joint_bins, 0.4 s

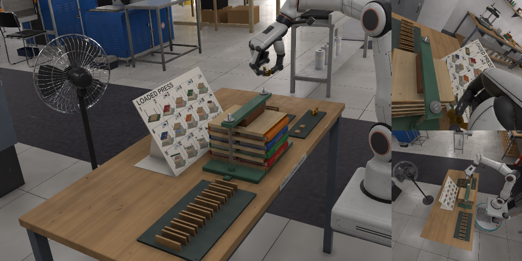R joints 33 8 86 7 101 -122, 552 -150 258, 2 0 -100, 59 81 2, 8, tips 24 44 154, 26 83 157, 9 64 89, -14 61 79, -31 60 72. Torso joints 425. Base. Camera -132 1271 762, 54 -74 -41, -83 -56 -8

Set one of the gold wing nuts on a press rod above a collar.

114 135 128 123 129 117 0 128 128 128 128 128 128 128 128 128 128 128 128 128 128 128 128 128 128 128
